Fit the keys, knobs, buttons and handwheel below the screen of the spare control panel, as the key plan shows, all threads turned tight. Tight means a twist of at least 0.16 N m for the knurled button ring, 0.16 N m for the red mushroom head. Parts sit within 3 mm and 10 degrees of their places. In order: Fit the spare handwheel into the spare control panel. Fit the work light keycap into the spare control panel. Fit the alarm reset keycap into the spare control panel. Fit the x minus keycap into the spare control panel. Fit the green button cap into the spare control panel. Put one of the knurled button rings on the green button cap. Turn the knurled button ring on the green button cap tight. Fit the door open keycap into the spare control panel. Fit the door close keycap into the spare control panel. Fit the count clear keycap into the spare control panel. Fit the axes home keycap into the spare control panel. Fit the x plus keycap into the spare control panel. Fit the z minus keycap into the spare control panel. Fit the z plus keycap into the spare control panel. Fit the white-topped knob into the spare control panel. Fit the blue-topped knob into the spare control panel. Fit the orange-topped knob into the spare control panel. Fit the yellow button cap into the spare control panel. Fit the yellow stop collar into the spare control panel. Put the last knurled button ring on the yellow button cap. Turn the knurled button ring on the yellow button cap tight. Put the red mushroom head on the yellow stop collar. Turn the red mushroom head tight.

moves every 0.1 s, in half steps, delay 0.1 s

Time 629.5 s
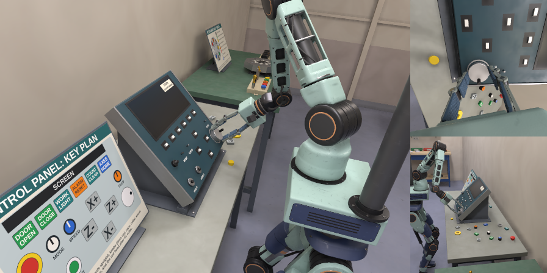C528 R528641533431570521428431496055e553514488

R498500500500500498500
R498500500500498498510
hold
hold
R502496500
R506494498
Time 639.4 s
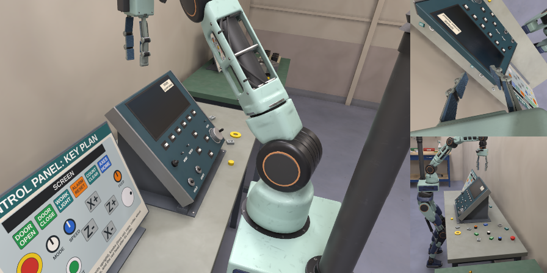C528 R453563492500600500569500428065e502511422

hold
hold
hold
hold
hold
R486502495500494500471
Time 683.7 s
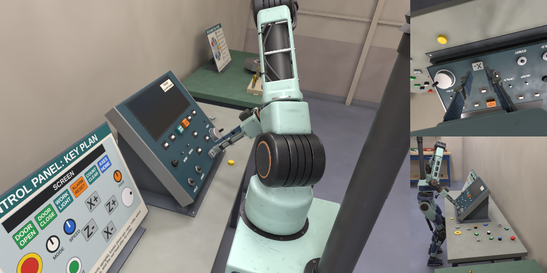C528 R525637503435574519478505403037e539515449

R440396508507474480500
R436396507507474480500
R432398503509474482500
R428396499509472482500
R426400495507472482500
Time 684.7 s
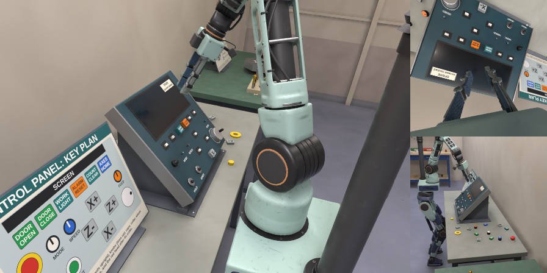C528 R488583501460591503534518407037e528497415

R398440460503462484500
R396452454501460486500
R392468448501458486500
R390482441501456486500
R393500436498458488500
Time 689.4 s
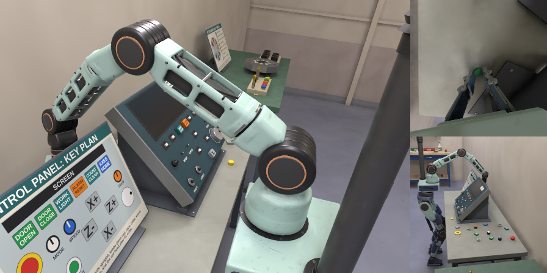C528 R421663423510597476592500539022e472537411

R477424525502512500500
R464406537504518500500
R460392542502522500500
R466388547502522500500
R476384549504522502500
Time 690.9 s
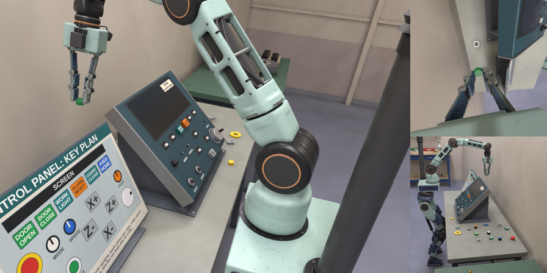C528 R422582462486598483598511482022e497511415

R585442574500528512500
R593456572497528514500
R599470570497530516500
R605488566497530516500
R609504565497530518500
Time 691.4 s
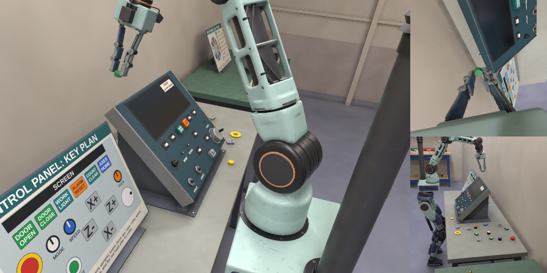C528 R446568482469594487587523457022e514501416

R612522557497530520500
R610538547495528518500
R607554534493528518500
R605566524493526520500
R600576512493526520500
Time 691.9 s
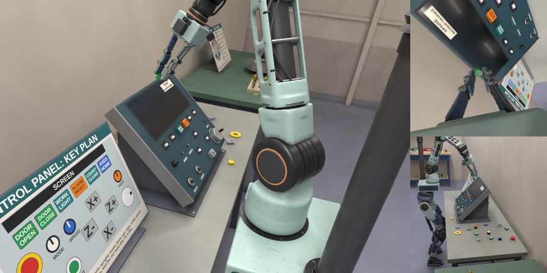C528 R476576496450586494566534434022e529496416

R596584500493524520500
R587590488493522520500
R581594477493520518500
R575598465491518518500
R568596457491518518500
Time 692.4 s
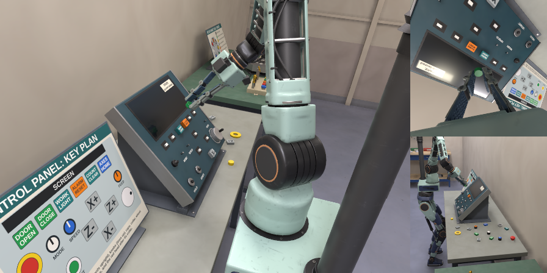C528 R501599495433574502543541419022e537497422

R560596448491516518500
R555594440491514518500
R545592434491514518500e525550577
R537588431491514518500
R523574439489514518500
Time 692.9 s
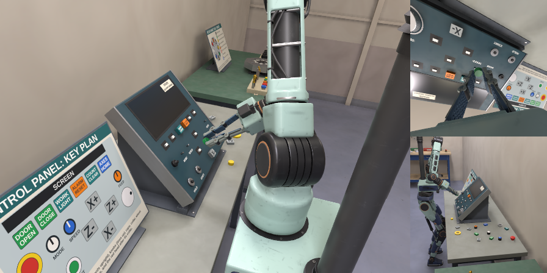C528 R517625481421561508522540411022e543507440

R506558452491512516500
R485540477496506508500
R470528495
R478516501
R492504502498500500500
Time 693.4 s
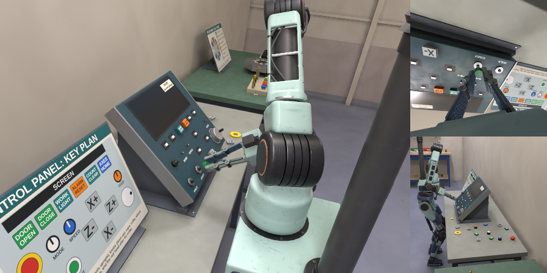C528 R517639471416553512510536407022e548520454

hold
hold
hold
R500502500502500502500
R500506502
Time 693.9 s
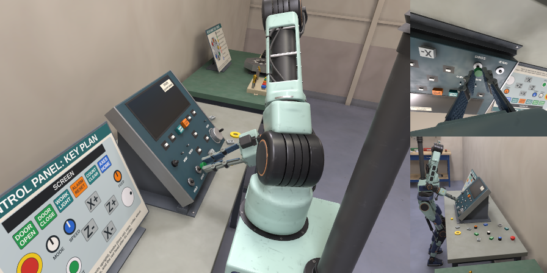C528 R516640471416553511510536407022e548520454

R498508502500500502500
R496508502
R494508502
R492508502
R492508502
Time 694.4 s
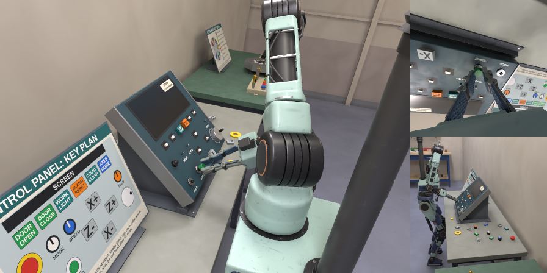C528 R515642472415551511509536407022e548523456

R492508502
R492508504
R492508504
R490510504
R488512504
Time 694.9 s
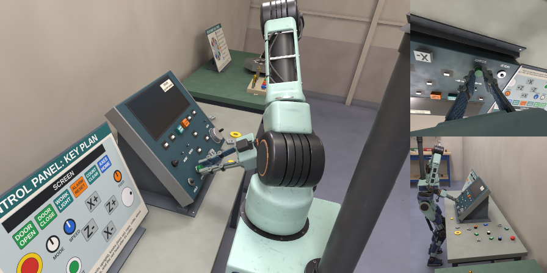C528 R513643472415551511509536407022e547524457

R484516505
R498502502
hold
hold
hold
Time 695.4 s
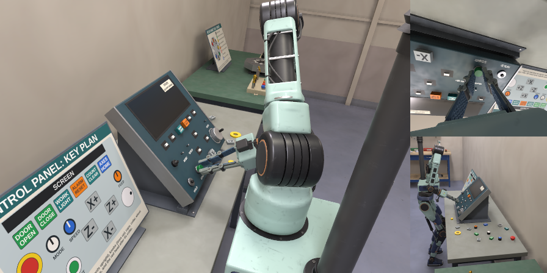C528 R513643472415551511509536407022e547524457

hold
hold
R500498500
R504496500
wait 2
R500500500
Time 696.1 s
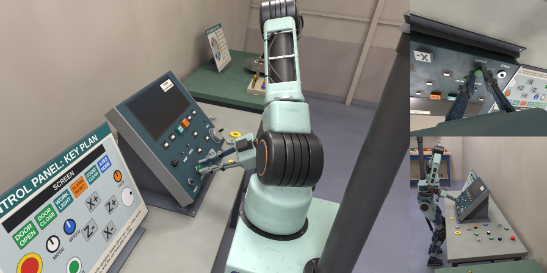C528 R513643472415551511509536407022e547524457

hold
hold
hold
R502500500500500500510
hold
hold
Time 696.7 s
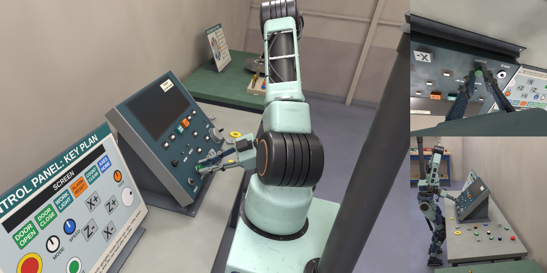C528 R513643472415551512509536407023e547524457

hold
R506496498
R522484497
R530470501504498498500
R517456517510494490500
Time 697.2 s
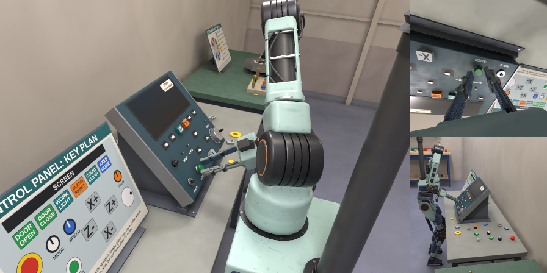C528 R517641472415552512509537407032e549521455

R497444536515488485518
R474428553517484481500
R463416565519484481500
R453406568521484481500
R451406564519482481500
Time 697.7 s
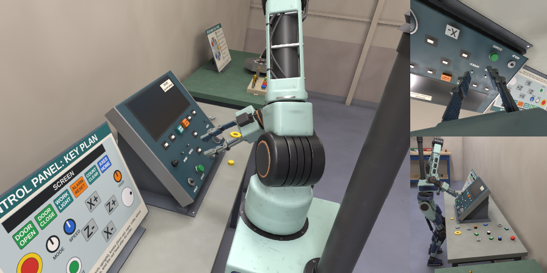C528 R512622484423563510527547416050e540503434

R449406562519482481500
R447404562521480481500
R444404554521478481500
R440402550521476481500
R434402543521472479500
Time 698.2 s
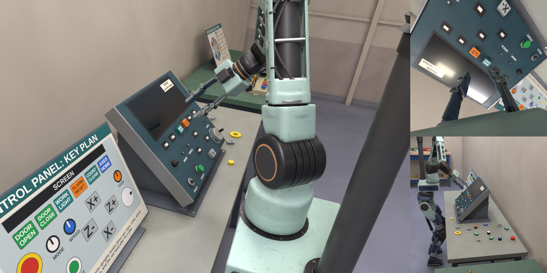C528 R499599499433573509549553431050e537497421

R428406537521470477500
R419408527523464475500
R409418514523458473500
R400432502523454471500
R392452488523450471500
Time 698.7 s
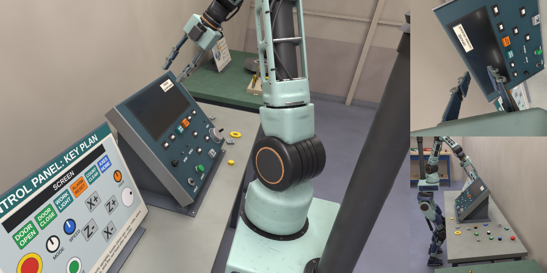C528 R478573507449586506579549463050e529497418

R385476473521448471500
R385504461517448473500
R388528455515448475500
R396546452513450479500
R406560450509454482500
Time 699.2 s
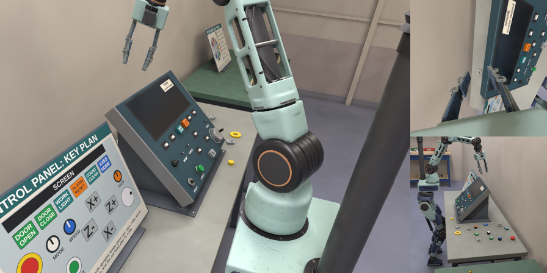C528 R448569499473596504595527514050e513504421

R414572450507456484500
R422582451505460486500
R428592451505460486500
R438596453504462488500
R446602454502464490500
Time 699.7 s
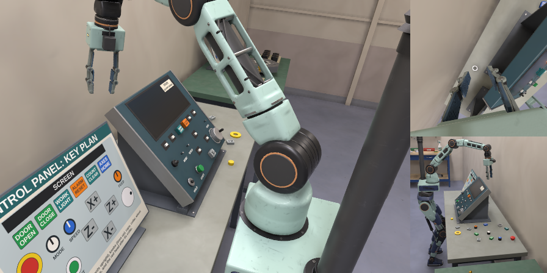C528 R425589485487599502584510553050e496515422

R456608454502466492500
R464610456500466492500
R474614457500466492500
R484612461500470494500
R496610460500470496500
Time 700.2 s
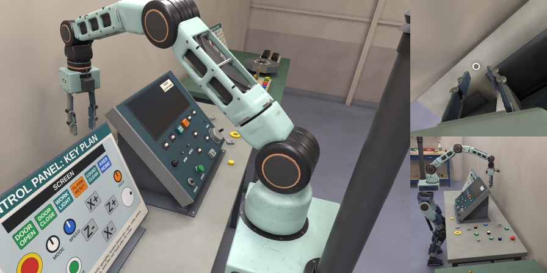C528 R414619473496600501563502578050e484526421

R501602466500470496500
R509594472500470498500
R511582480500474498500
R506564490500486500500
R502544496500496500500
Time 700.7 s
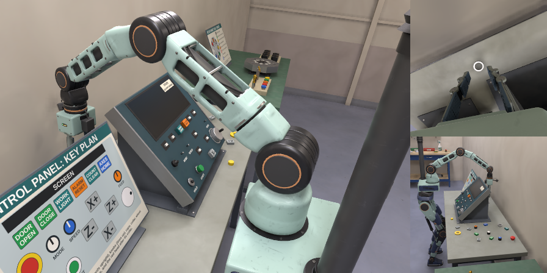C528 R414646465500600500539500592051e478534422

R502522500
hold
hold
hold
hold
R500510502
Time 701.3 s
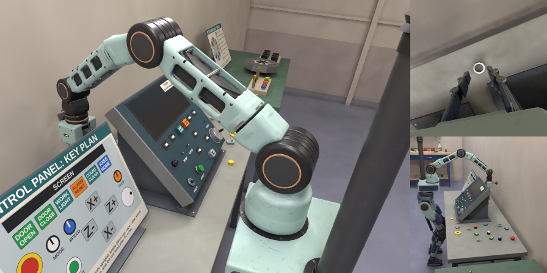C528 R415652464500600500538500593050e477537422

R502520502
R502532500
R500536500
R500534500
R500530500
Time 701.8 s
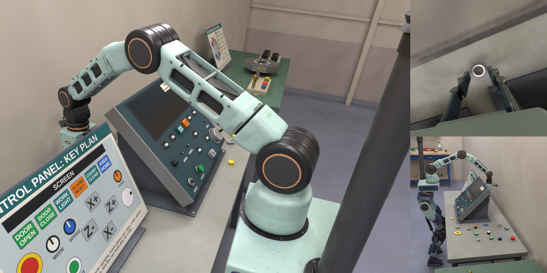C528 R415659465500600500538500593050e476540424

R500520500
R500512500500500500478
R500504500
hold
R500500500
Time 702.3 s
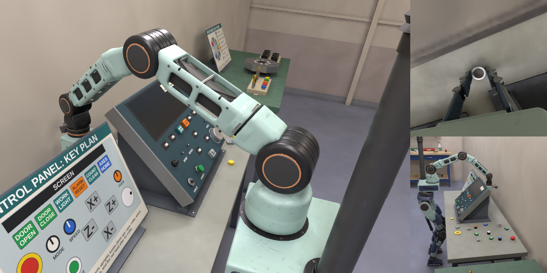C528 R415663465500600500538500593039e475543424

hold
hold
hold
hold
R500480500
R496458498500498500500
